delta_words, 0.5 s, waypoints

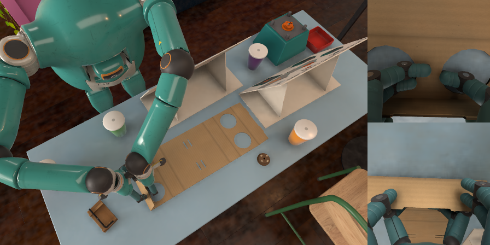R -179 905 183, 24 96 15, -59 2 81, 89, tips 0 -54 145, 12 52 146, -12 53 146. L -139 947 206, 0 100 0, 50 0 -87, 19, tips 0 22 130, 12 -5 125, -12 -23 131. Base. Camera 1706, -1 90 43, 100 1 0

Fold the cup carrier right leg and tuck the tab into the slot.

R left 30 down 8 near 18 tipnear 2 tipleft 3 close 2t500501500i500500500m500498500 L left 3 down 4 away 1 tipaway 0 close 15t500486491i500500500m500518494 B500500500
